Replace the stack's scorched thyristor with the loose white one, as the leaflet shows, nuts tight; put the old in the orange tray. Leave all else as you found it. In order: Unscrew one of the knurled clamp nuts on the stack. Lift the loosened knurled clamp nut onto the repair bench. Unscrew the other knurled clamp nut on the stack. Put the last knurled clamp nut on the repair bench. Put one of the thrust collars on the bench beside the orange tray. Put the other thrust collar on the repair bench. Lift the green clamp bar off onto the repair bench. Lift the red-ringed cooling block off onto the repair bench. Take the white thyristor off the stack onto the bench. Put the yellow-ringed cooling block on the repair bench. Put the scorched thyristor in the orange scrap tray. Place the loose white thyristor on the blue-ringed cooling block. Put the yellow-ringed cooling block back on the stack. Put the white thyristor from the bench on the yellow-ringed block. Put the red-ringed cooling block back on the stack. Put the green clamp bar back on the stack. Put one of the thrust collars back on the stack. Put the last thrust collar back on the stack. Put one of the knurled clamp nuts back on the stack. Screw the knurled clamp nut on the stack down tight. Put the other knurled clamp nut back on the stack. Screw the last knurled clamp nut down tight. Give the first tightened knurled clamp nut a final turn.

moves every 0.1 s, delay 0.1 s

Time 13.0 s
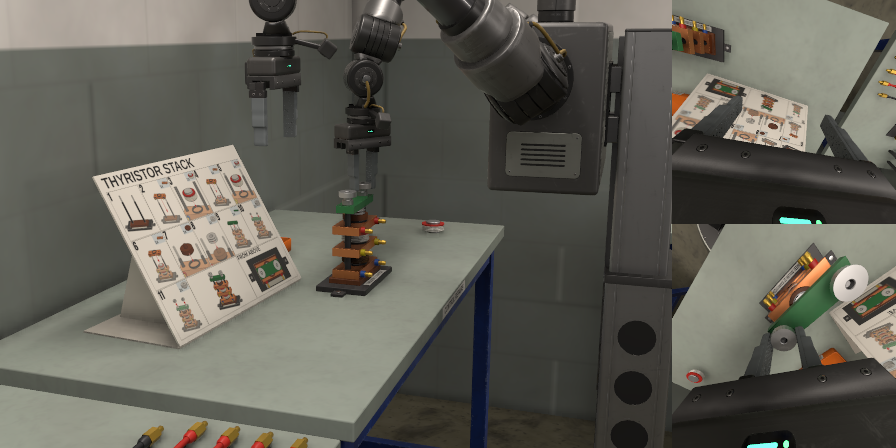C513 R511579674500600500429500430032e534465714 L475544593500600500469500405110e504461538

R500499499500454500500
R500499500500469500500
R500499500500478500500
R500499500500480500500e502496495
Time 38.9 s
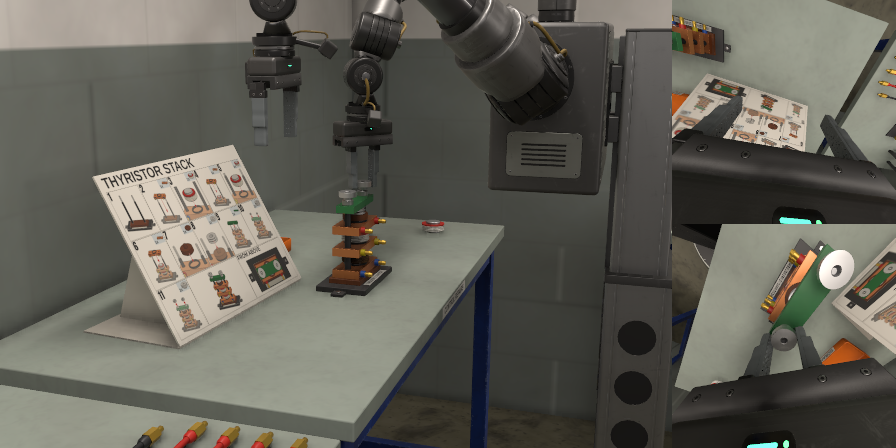C513 R511578674500600500416500445033e534466716 L475544592500600500469500405110e504461538

R500500500500443501500
R500500500500457500500
R501500500500473500500
R501500500500482500500
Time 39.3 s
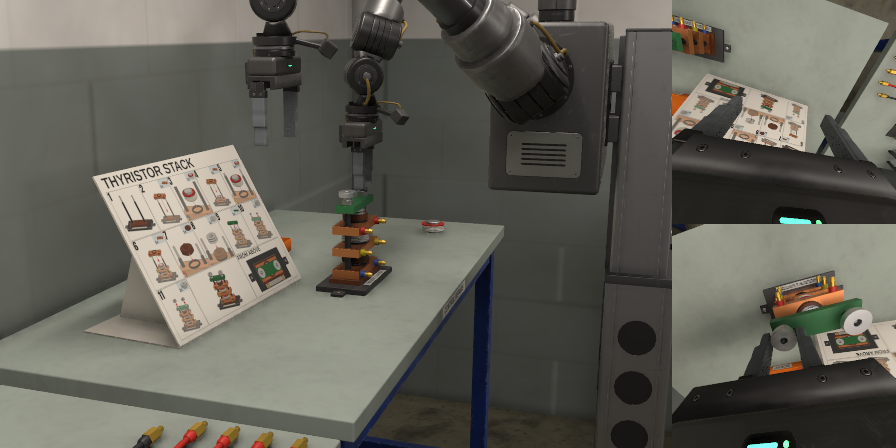C513 R511578674500600500469500405033e534464714 L475544592500600500469500405110e504461538

R501500500500484500500
R501500500500484500500
R501500500500485500500e502496494
R501501499500484500500e512480466
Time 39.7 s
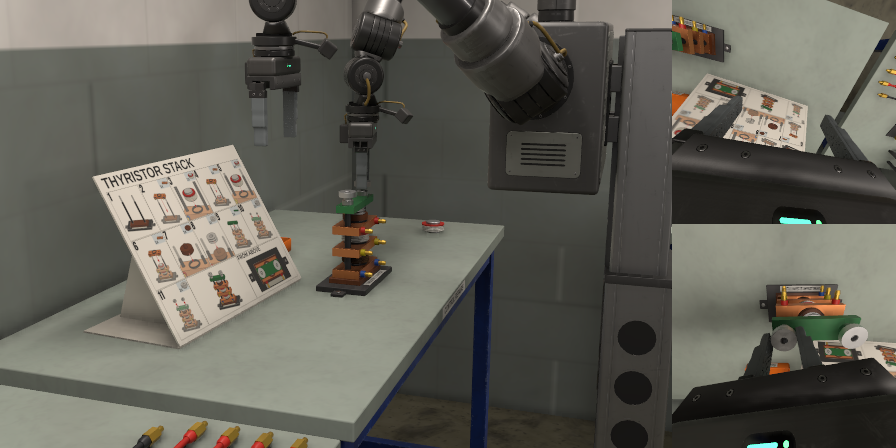C513 R511578674500600500491500400033e535464714 L475544593500600500469500405110e504461538

R501500500500487500510e518472450
R501500500501493500508
hold
R500500501
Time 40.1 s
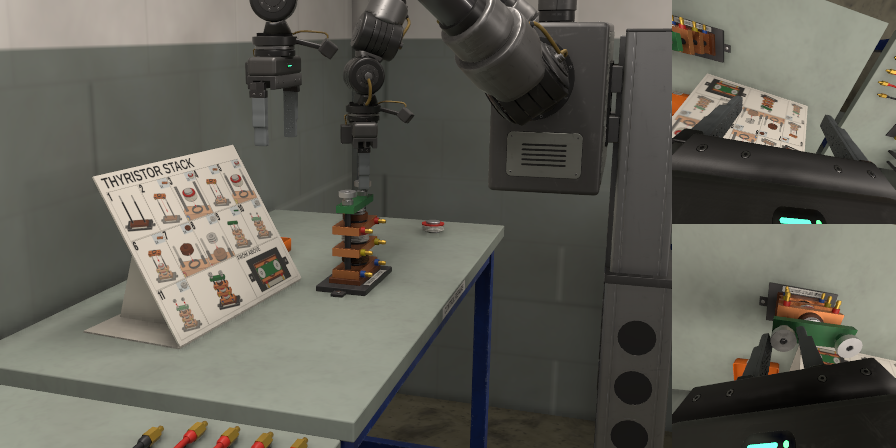C513 R512578674500600500505500400042e539456701 L475544592500600500469500405110e504461538

Re501498497
hold
hold
hold
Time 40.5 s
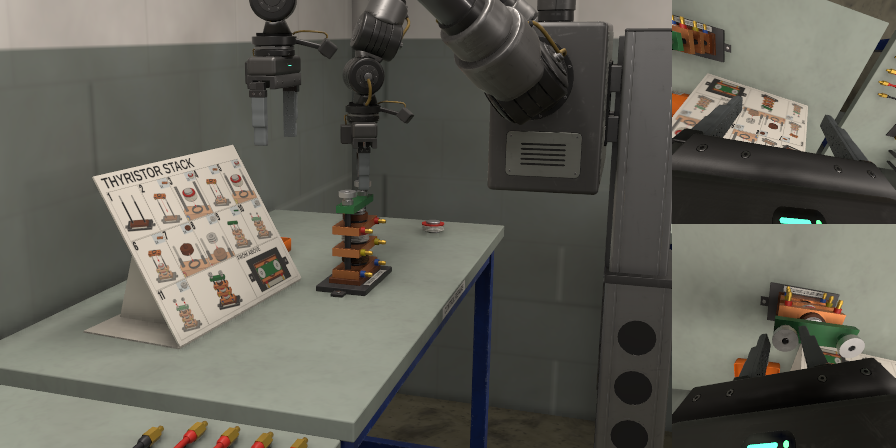C513 R511578674500600500505500400041e540456700 L475544593500600500469500405110e504461538

hold
hold
hold
R500500500500522500500e493510523
